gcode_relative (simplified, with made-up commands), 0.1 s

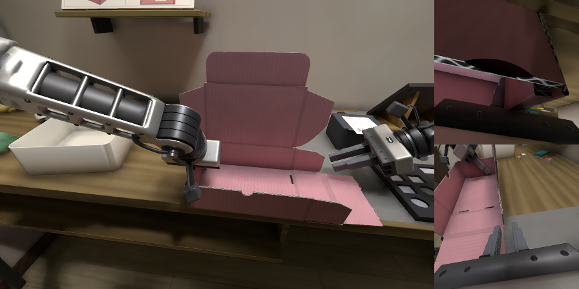R 526 -261 41, 18 83 -53, 98 -11 16, 22. L 512 68 27, 61 -5 -79, 8 100 0, 9. Base. Head 3 32. Camera 129 5 330, 85 5 -53, 6 -100 0

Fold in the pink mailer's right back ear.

T1 G91 G1 X4.5 Y0.2 Z0.6 A-2.6 B-2.1 C-0.5 S0.3
T2 G91 G1 X0.0 Y0.0 Z0.0 A0.0 B0.0 C0.0 S0.0
